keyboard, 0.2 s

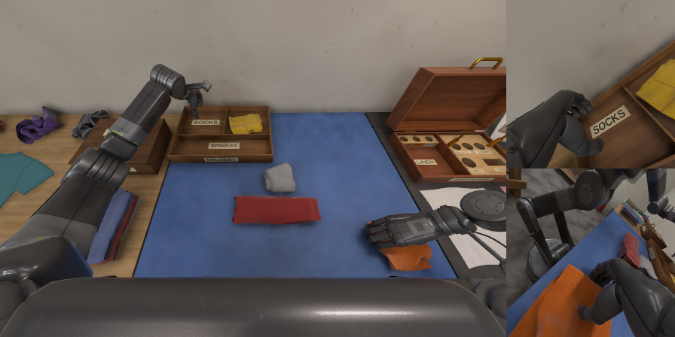R 388 536 90, 0 100 0, -99 0 -12, 49, tips 15 13 124, 21 77 126, 4 78 125, -12 78 121, -27 79 109. L -229 456 593, 0 100 6, 0 6 -100, 58, tips 15 -10 124, 21 -83 125, 4 -83 125, -13 -84 122, -28 -86 109. Base. Head 0 54. Camera 552, 0 84 55, 100 0 0

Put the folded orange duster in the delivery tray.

R> d3 x9 thumb 0 2 0 index 0 -3 0 middle 0 -3 0 ring 0 -3 0 little 0 -3 0
